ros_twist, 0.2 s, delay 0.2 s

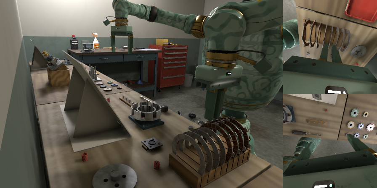R 501 -367 261, 0 0 -100, 36 -93 1, 110. L 540 259 158, 1 0 -100, 100 1 1, 13. Base. Camera 907 526 342, -49 -82 -31, -86 51 2

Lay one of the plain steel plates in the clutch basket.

right_twist: {linear: {x: 0.000, y: 0.000, z: 0.000}, angular: {x: 0.00, y: 0.00, z: 0.00}}
right_gripper: {position: 0.110}
left_twist: {linear: {x: 0.003, y: 0.000, z: -0.067}, angular: {x: 0.01, y: 0.05, z: 0.04}}
left_gripper: {position: 0.013}
cmd_vel: {linear: {x: 0.000, y: 0.000}, angular: {z: 0.00}}
